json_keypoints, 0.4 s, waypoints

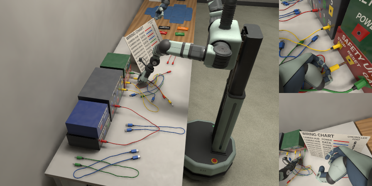R 482 -311 1157, -11 84 -53, 65 -34 -68, 14, tips 14 21 90, 14 58 91, 6 36 62, -8 34 55. L 568 22 830, 60 -42 -68, 2 -84 54, 0, tips 15 -29 90, 16 -44 92, 6 -38 53, -8 -36 47. Base. Camera 250 1358 1867, 17 -74 -65, -98 -22 -1
{"right": {"points": [495.0, -411.7, 1220.2, 471.0, -304.8, 1168.4, 493.1, -316.5, 1145.3], "thumb": [14.2, 20.6, 90.3], "index": [14.1, 58.5, 91.4], "middle": [5.6, 36.2, 62.2], "ring": [-8.4, 34.0, 55.3]}, "left": {"points": [495.0, 72.2, 911.5, 567.7, 13.3, 835.7, 567.4, 30.1, 824.9], "thumb": [14.9, -29.3, 90.4], "index": [15.9, -43.6, 91.6], "middle": [5.8, -37.8, 53.2], "ring": [-8.2, -35.9, 47.2]}, "base": [0.0, 0.0, 0.000]}

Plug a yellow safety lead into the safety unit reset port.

{"right": {"points": [495.0, -411.7, 1220.2, 471.0, -304.8, 1168.4, 493.2, -316.6, 1145.1], "thumb": [14.2, 20.8, 90.3], "index": [14.3, 59.2, 90.8], "middle": [5.6, 36.2, 62.3], "ring": [-8.3, 34.0, 55.4]}, "left": {"points": [508.9, 71.5, 911.3, 582.6, 13.2, 835.9, 582.2, 30.1, 825.2], "thumb": [15.8, -39.3, 85.0], "index": [17.9, -34.6, 85.5], "middle": [5.8, -37.9, 53.1], "ring": [-8.2, -36.0, 47.2]}, "base": [-0.1, 0.2, 0.000]}
